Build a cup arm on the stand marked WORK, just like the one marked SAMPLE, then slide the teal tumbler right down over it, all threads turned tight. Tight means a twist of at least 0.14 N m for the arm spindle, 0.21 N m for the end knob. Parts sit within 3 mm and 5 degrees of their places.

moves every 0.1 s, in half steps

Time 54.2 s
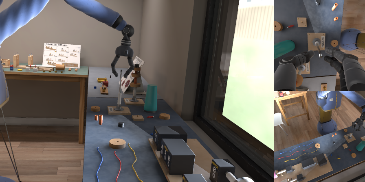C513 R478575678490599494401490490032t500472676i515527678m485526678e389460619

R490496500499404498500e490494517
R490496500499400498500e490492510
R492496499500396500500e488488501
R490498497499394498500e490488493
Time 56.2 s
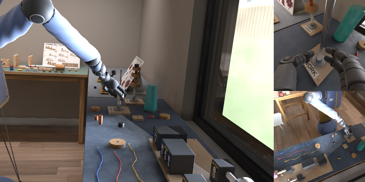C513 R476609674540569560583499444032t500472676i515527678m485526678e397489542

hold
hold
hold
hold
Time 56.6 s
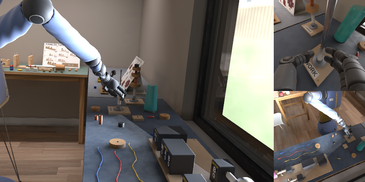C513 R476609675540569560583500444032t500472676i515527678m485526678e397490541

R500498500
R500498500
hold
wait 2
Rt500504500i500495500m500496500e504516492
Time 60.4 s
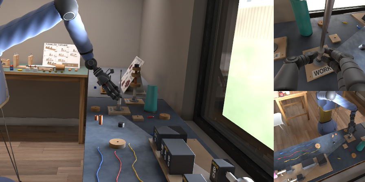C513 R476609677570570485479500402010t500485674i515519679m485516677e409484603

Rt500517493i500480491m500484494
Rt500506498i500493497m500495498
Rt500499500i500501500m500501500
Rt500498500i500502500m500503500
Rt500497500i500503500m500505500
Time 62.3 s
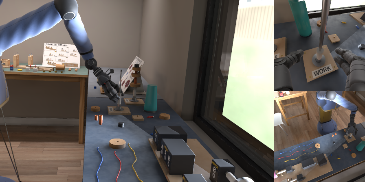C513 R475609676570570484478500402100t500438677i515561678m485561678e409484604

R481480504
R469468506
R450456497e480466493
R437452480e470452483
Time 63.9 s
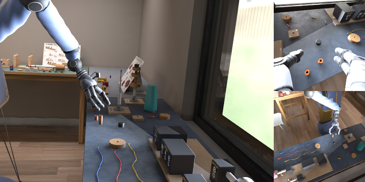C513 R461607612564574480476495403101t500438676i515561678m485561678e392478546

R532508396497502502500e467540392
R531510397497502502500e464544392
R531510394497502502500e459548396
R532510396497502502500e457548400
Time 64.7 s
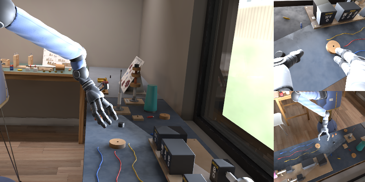C513 R475612567560576477474491404101t500438676i515561678m485561678e374495507

R529508406497500502500e459606406
R528510407497502502500e464622412
R521506424e471604434
R514502449e479574458
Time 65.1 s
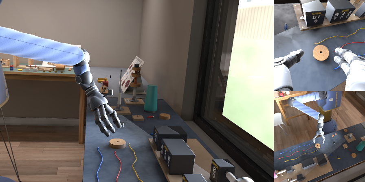C513 R480615550558578476474489404101t500438676i515561678m485561678e367516490

R506498475e489544478
R501496494e497520492
R498496501500500500500
R498496504
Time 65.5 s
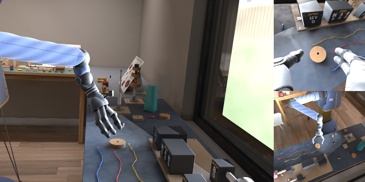C513 R481615547558577475474489404101t500438676i515561678m485561678e365521487

hold
hold
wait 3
R496494505
hold
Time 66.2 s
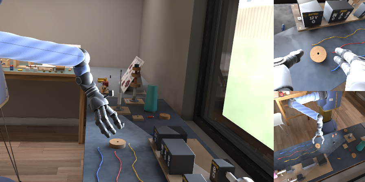C513 R481615548558578475474489404101t500438676i515561678m485561678e365520487

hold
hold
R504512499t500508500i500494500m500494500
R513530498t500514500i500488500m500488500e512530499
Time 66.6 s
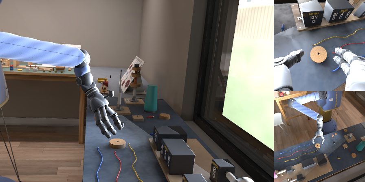C513 R481615548558578475474489404098t500439677i515560678m485560678e366521488

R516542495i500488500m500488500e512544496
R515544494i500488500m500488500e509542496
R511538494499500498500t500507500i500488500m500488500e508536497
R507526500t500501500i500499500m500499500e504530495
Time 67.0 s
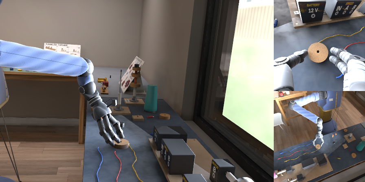C513 R485626546558577475474489404067t500453677i515543678m485543678e369528488

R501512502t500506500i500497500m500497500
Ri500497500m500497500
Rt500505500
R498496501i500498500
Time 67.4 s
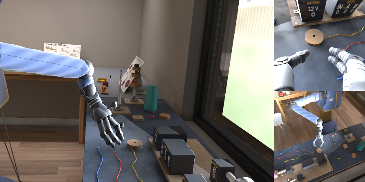C513 R485627546558577475474489404060t500458677i515541678m485541678e369530487

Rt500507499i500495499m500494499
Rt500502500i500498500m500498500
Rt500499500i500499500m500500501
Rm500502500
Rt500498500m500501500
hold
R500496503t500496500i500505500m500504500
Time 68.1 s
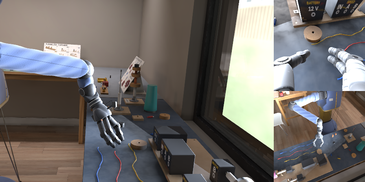C513 R486627546558577475474489404058t500459676i515539678m485539678e369530487

R511488502500492500500t500488500i500513500m500513500
R524478502500482500500t500480500i500521500m500521500
R531470502502476499500t500483500i500518500
R536468501502474499500
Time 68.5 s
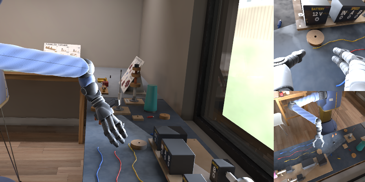C513 R490624547560577481484489402093t500442677i515557678m485557678e366531485

R538468501500472500500
R540466503499470498500
R538466501500472497500
R536468501502474499500
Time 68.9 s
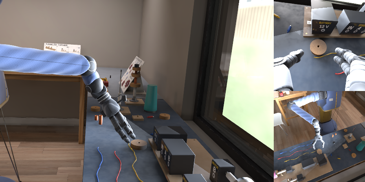C513 R499618547563577493504488401100t500438676i515561678m485560678e363532483

R531472502502476499500
R524478502502482499500
R511486502500490497500
hold
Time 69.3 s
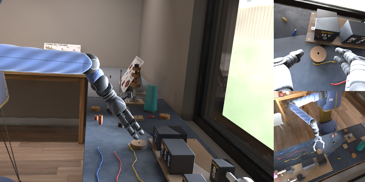C513 R504614547563577502516489402100t500438676i515561678m485560678e362532482

hold
R498494501500500500500
hold
hold
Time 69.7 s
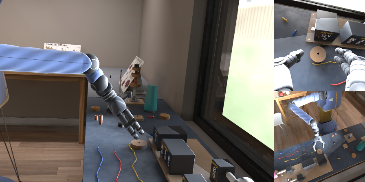C513 R504614547564577502517489402100t500438676i515561678m485560678e362532482

hold
R505514504t500510500i500491500m500492500e509500506
R514532502t500514500i500488500m500488500e518504511
R520546503i500488500m500488500e521512512
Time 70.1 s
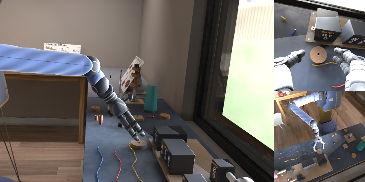C513 R506617547564577502517489402086t500446677i515554678m485554678e364532483

R518548501t500506500i500488500m500488500e520516510
R513542500t500509500i500489500m500489500
R507530502t500503500i500498500m500498500
R501514502t500502500i500498500m500498500
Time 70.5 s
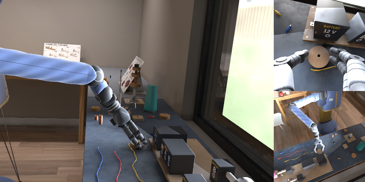C513 R509627547563577502517489402067t500454677i515542678m485544678e367534485

Rt500502500i500499500m500497500
R498498501t500507499i500494499m500493499
Rt500511498i500492499m500490498
Rt500511498i500492499m500489498
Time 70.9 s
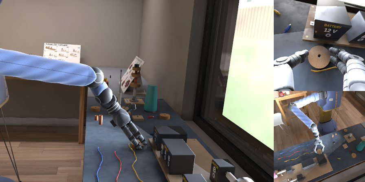C513 R510628548564577502517489402063t500455676i515539677m485544678e367535485

Rt500511498m500488498
Rt500511499i500496500m500487499
hold
hold
hold
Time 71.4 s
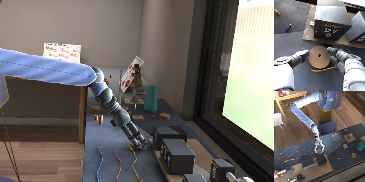C513 R510628548564577502517489402059t500457676i515532677m485545678e367535485

R497476502
R498452507t500508499i500501500m500488499
R495428526t500507499
R489418548500498500500
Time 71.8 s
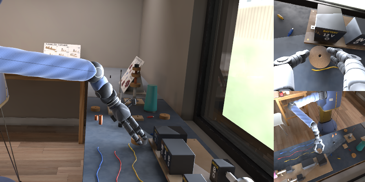C513 R510622548564577502517489402059t500458677i515533677m485546679e367532485

R484424575500496500500t500506499i500501500m500487498e518464521
R481436592501494502500t500507499m500486498e527462530
R480444600e534464535
R480448597498496501500t500508499i500499500m500486498e535466536
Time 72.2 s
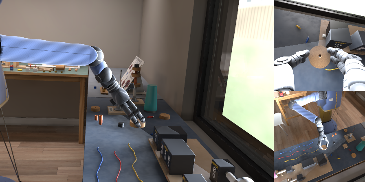C513 R506606567563577505520490403060t500457677i515534677m485545678e371524490

R480446600500494500500t500509499e533464538
R480444600500494500500
R479446598500494500500
R479446598500494500500
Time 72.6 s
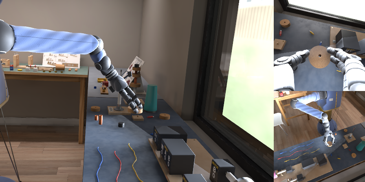C513 R502596587564577507524489403059t500457677i515533677m485545678e378516499

R479446598t500508498i500501500m500488498e534462549
R480444600498496501500e534454555
R480444600498494501500t500507499m500489499e532456556
R479446598500494500500m500487498e529458556
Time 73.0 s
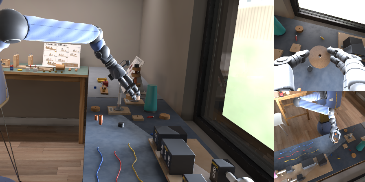C513 R498585608563577509527489404060t500457676i515533677m485545678e385507510

R479446598500494500500t500509499i500499500m500485498
R478446601500494500500
R479448598501494502500t500511498i500498500m500485498
R479446598
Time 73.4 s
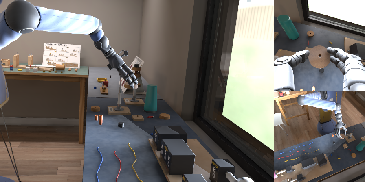C513 R494575628563577512531489405059t500457677i515532677m485545678e391498523

R480446597500496500500t500510498m500487498e523458568
R479446598499494498500t500509499e520456570
R479444598500494500500t500508499i500501500e517462570
R478448597500494500500m500488499e517468570
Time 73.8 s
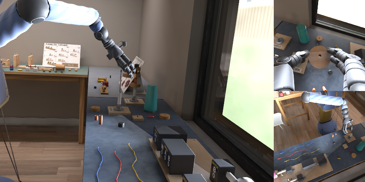C513 R491564648562577514534489407059t500457677i515532677m485545678e395488538

R481450592500494500500t500507499i500502500e516470568
R482454586e514472562
R485464564500496500500t500508499m500486498e510482547
R490476543e506490531
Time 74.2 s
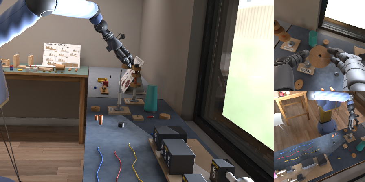C513 R488556664562577515537489408060t500457677i515533677m485545679e397481551

R494486519t500510499i500499500m500485498
R496494508
Ri500498500
Rt500509498i500499500m500487498
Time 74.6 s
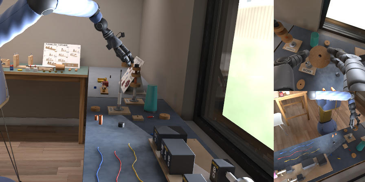C513 R487554668561577516537489408059t500457677i515533677m485545678e397480554

hold
Rt500507498i500501500m500488498
Rt500507499i500502500
hold
Rt500509499i500501500m500486498
Rt500510499i500498500m500485498
Rt500511498
hold
R496498501t500510498m500487498
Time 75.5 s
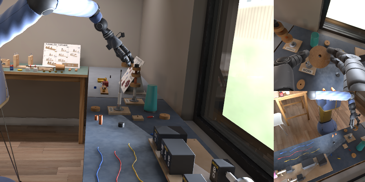C513 R487554668561577516537489408059t500457677i515532677m485545678e397480553

hold
Rt500508499i500501500m500488498
Rt500507499i500502500
Rm500488499
hold
R489500508t500508499m500486498
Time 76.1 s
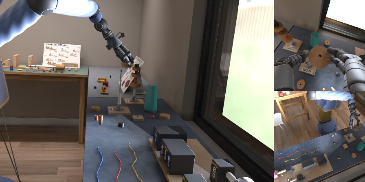C513 R487554668561577516537489408060t500457676i515533677m485545678e397481553

R476504521t500509499i500499500m500485498
R464510532
R457512540m500485498
R462516536m500486498
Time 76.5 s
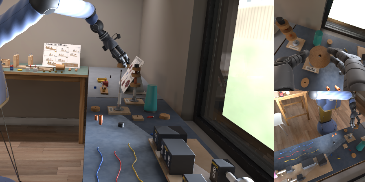C513 R480556674562577516537489408059t500457677i515533677m485545678e398480557

R475520524m500487498
R488520511t500508498
R495518504t500508499i500501500m500488498
R497518502t500507499
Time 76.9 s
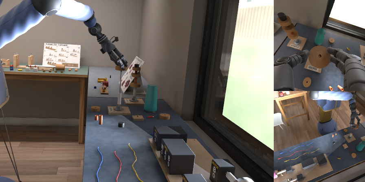C513 R478561676561577516537489408059t500457677i515533677m485545678e400481559

R497520502m500487498
R497534502
R498552501t500509499i500499500m500486498e516524498
R498570501m500485498
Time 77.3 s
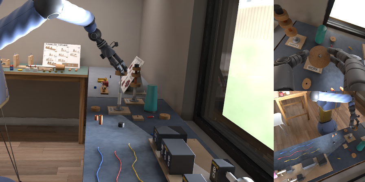C513 R478570676561577516537489408060t500457677i515533677m485545678e402484559

R497580502t500510498
R497584502t500509498m500487498
R498582501
R497576502t500508499i500501500m500488499e522542503
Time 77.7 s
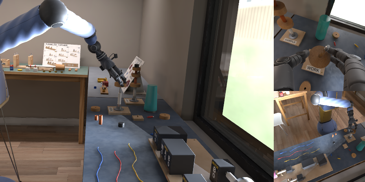C513 R478588676561577516537489408059t500457676i515532677m485545678e407492560

R497562502e517534502
R497544502
R498528501t500507499m500486498
R498514501
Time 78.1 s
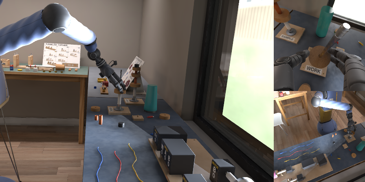C513 R478597676561577516537489408059t500458676i515533677m485546679e410497561

R498506501
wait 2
Rt500504499m500493499
Rt500499500m500500501
Rt500499500i500502500m500501500
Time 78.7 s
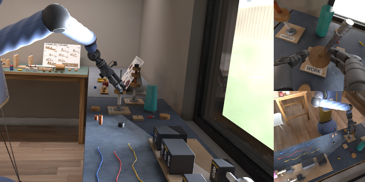C513 R478598676561577516537489408060t500457676i515533677m485546678e410498561

Rt500497500i500503500m500503500
Rt500496500i500505500m500503500
Rt500492500i500513501m500508500
Rt500489500i500519501m500511500
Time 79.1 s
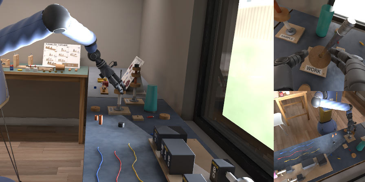C513 R478598676561577516537489408070t500452676i515539677m485550679e410498561

Rm500507499
Rm500501499
Ri500504500
R496496501
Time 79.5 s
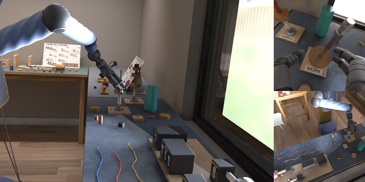C513 R478598676561577516537489408089t500444676i515554678m485556678e410498561

R493492500
R489486498
R482478499
R472466496
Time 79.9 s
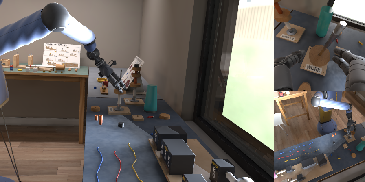C513 R476595676562577516537489408089t500444676i515555678m485556678e409497560

R460452493
R458448491
R466458495
R480474497
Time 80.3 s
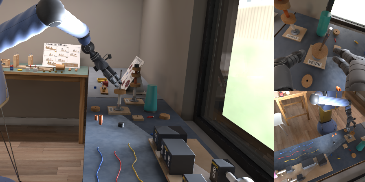C513 R469587674562577516537489408089t500444676i515555678m485556678e405491557

Re496492498
R497496502
hold
hold
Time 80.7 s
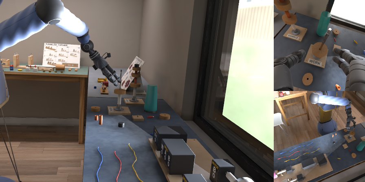C513 R468585674561577516537489408089t500444676i515555678m485556678e404489557

R494504482497504500500t500509500i500492500m500491500
R487512460496506501500t500512500i500488500m500488500
R481522434496510501500t500512500i500488500m500488500
R478530417494514502500t500512500i500488500m500488500
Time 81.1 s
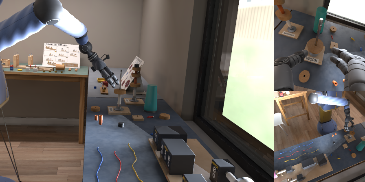C513 R466588666562578512533487407069t500454677i515545678m485545678e403490553

R476534408491516502500t500501500i500499500m500499500e479486468
R475536404490516503500t500505500i500496500m500496500e469466476
R472532406490516503500t500504500i500495500m500495500e474480472
R472534403491518504500i500495500m500495500e485504464
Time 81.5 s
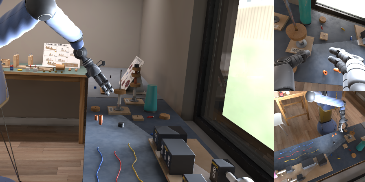C513 R461596646561579501523482404057t500460677i515539678m485540678e398486546

R476536401491518504500t500503500i500496500m500495500e489514458
R477536402490516503500t500505499i500497499e481494472
R476534408490516503500t500501500i500498500e477480482
R477528420491514504500i500499500e482488483
